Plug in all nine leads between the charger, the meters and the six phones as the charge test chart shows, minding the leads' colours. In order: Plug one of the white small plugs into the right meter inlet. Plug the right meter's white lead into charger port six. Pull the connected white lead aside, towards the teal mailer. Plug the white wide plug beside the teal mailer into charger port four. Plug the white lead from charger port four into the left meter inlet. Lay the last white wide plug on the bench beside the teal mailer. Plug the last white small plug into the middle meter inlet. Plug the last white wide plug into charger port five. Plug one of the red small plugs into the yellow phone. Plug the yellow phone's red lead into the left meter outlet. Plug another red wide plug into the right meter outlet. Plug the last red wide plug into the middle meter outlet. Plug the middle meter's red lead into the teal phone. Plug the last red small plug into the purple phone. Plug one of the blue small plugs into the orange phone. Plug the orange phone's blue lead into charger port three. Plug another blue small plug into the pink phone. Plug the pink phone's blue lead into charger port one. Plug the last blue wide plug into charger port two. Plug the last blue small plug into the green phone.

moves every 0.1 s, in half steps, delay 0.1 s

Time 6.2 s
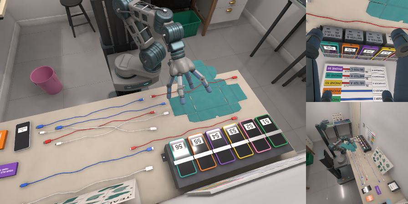C560 R544653348531571437586450487160t500407658i593500658m500593658r407500658e473608440

hold
hold
Re481502475
Re465504453
Re464504443
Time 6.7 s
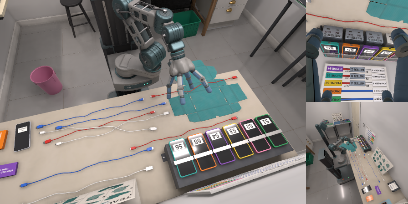C560 R544653348531571437586450487160t500407658i593500658m500593658r407500658e469608435

Re469502442
Re473502439
Re476500436
Re479500436
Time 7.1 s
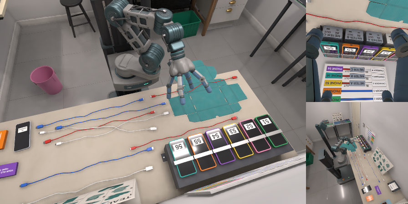C560 R544653348532571437586450487160t500407658i593500658m500593658r407500658e463609422

Re483498436
Re489496434
Re493496434
Re497496436
